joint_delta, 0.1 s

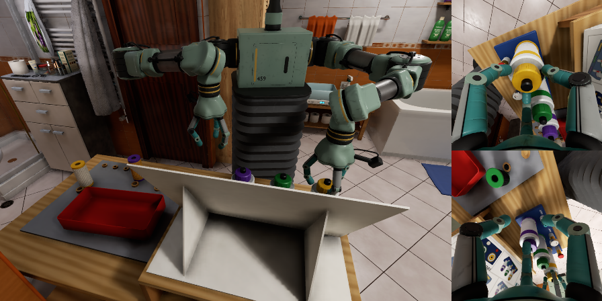R joints 95 51 -86 119 -122 118 104, 425 -235 257, 0 0 -100, -27 96 0, 61, tips 0 -39 146, 33 19 147, -33 19 147. L joints 92 19 -95 80 -120 104 23, 564 82 188, 0 1 -100, 100 -8 0, 58, tips 0 37 147, 32 -18 147, -33 -19 146. Torso joints 434. Base. Camera 1042 -192 626, -83 0 -55, 1 100 -2

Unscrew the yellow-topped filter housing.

R499500500500500499500501t500500500i501500500m500500500 L519499467496542466129499t500500500i500500500m500499500 B500500500
